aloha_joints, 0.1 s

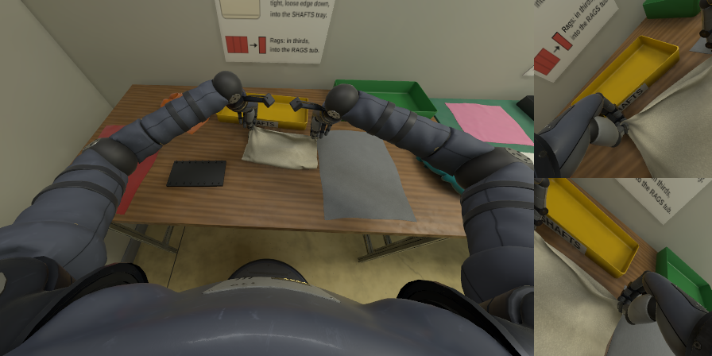R joints 71 38 -75 102 46 -81 65, 586 -136 894, -7 1 -100, 100 -5 -7, 0, tips 15 48 121, 18 60 126, 3 55 125, -13 51 122, -27 52 109. L joints 65 28 -65 91 46 -78 43, 618 87 894, -7 1 -100, -97 22 7, 0, tips 17 -48 120, 17 -60 126, 4 -53 123, -13 -50 122, -28 -52 110. Torso joints 654. Base. Head 3 58. Camera 119 4 1351, 53 3 -85, 5 -100 0
[1.137, 0.485, -1.126, 1.583, 0.801, -1.361, 0.744, 0.00, 0.017, -0.048, 0.120, 0.017, -0.060, 0.126, 0.004, -0.053, 0.123, -0.013, -0.050, 0.122, -0.028, -0.052, 0.110, 1.235, 0.656, -1.311, 1.777, 0.804, -1.412, 1.138, 0.00, 0.015, 0.048, 0.121, 0.018, 0.060, 0.126, 0.003, 0.055, 0.125, -0.013, 0.051, 0.122, -0.027, 0.052, 0.109, 0.654, 0.000, 0.000, 0.000, 0.052, 1.013]

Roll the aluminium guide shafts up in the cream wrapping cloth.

[1.129, 0.482, -1.125, 1.573, 0.792, -1.340, 0.742, 0.00, 0.019, -0.067, 0.110, 0.019, -0.038, 0.117, 0.004, -0.048, 0.121, -0.013, -0.050, 0.122, -0.028, -0.052, 0.110, 1.230, 0.653, -1.313, 1.763, 0.791, -1.396, 1.134, 0.00, 0.019, 0.069, 0.110, 0.020, 0.039, 0.118, 0.004, 0.047, 0.121, -0.013, 0.051, 0.122, -0.027, 0.052, 0.109, 0.654, 0.000, 0.000, 0.000, 0.052, 1.013]
